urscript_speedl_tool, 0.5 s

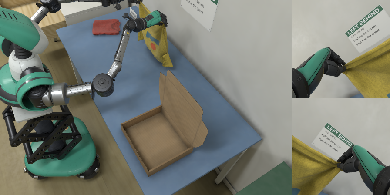R 100 805 1133, 63 69 37, 59 -73 35, 0, tips 14 39 125, 21 52 126, 4 52 126, -13 47 122, -28 49 110. L -29 806 1354, 63 69 36, -60 72 -35, 0, tips 16 -36 125, 23 -50 126, 4 -49 127, -13 -47 122, -28 -49 110. Base. Camera 1194, 1 80 60, 100 -1 0

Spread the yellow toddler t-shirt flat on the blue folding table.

speedl(in_tool([-0.001, -0.093, -0.024, 0.15, 0.00, 0.00]), a=5) # right
rq_move(255) # right
set_thumb([0.000, 0.000, 0.000]) # right
set_index([0.000, 0.000, 0.000]) # right
set_middle([0.000, 0.000, 0.000]) # right
set_ring([0.000, 0.000, 0.000]) # right
set_little([0.000, 0.000, 0.000]) # right
speedl(in_tool([0.000, 0.092, -0.021, -0.14, -0.01, 0.00]), a=5) # left
rq_move(255) # left
set_thumb([0.000, 0.000, 0.000]) # left
set_index([0.000, 0.000, 0.000]) # left
set_middle([0.000, 0.000, 0.000]) # left
set_ring([0.000, 0.000, 0.000]) # left
set_little([0.000, 0.000, 0.000]) # left
set_base([0.000, 0.000, 0.000])
